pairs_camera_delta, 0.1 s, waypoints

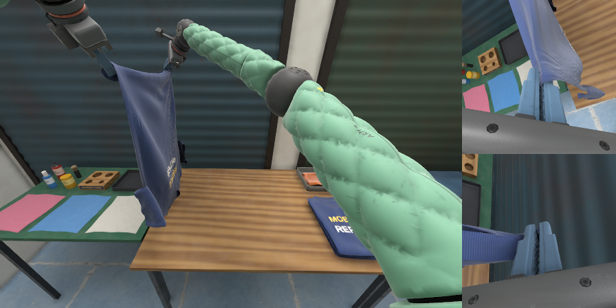R -307 -417 785, -67 25 70, -11 -96 24, 4. L -315 -219 422, -10 38 92, 73 66 -19, 2. Base. Head 0 29. Camera 1532, 0 -87 -49

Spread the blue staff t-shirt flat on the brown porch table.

R: position x=-13 y=+0 z=+0 rotation rx=-1.3 ry=-0.1 rz=-0.5 grip=-4 | L: position x=-15 y=+1 z=-1 rotation rx=+0.0 ry=-0.2 rz=-0.3 grip=-2 | base forward=-1 left=+0 turn_left=+0.0 | head pan=-0.6 tilt=+0.6
